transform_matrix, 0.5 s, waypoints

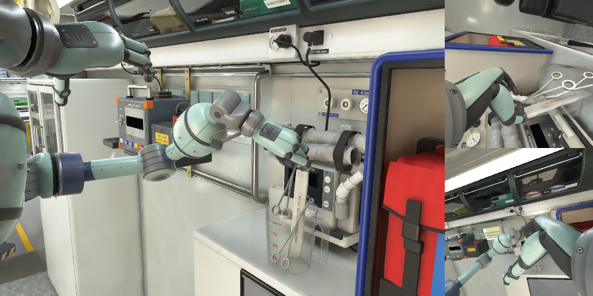R 412 -37 431, -25 81 -54, 76 51 42, 96, tips 15 -12 123, 21 106 124, 4 106 125, -13 107 122. L 718 292 229, 56 49 -67, -66 75 0, 12, tips 17 -27 107, 18 -64 108, 7 -45 63, -10 -43 56. Camera 651 -528 436, -13 97 -19, 99 14 0
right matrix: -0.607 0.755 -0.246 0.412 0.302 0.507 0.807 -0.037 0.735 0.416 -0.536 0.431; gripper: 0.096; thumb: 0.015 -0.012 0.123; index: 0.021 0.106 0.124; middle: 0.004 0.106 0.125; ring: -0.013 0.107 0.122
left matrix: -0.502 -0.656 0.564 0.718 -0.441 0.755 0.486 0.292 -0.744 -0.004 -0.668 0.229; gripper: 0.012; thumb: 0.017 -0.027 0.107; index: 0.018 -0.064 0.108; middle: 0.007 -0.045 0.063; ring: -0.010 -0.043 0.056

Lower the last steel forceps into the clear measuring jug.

right matrix: -0.608 0.755 -0.246 0.412 0.302 0.507 0.807 -0.037 0.734 0.416 -0.536 0.432
left matrix: -0.477 -0.651 0.591 0.723 -0.406 0.759 0.508 0.291 -0.779 0.002 -0.627 0.110; gripper: 0.000; thumb: 0.018 -0.038 0.102; index: 0.020 -0.051 0.102; ring: -0.010 -0.044 0.055
